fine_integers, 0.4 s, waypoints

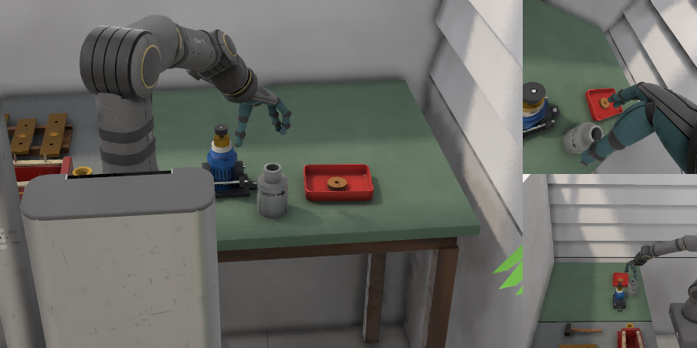R 393 -202 156, -1 2 -100, 50 -87 -2, 80, tips 12 -7 104, 20 86 105, 6 86 105. Base. Camera -970 -88 935, 84 -7 -53, -9 -100 -1
39301,-20197,15621,-30144,-7996,66,8035,1231,-702,10428,2010,8581,10545,583,8604,10543,0,0,0

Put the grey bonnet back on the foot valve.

37552,-22233,12711,-26783,-16287,-64,7956,1282,-611,10465,2004,8576,10562,576,8556,10466,-15,-1,-4
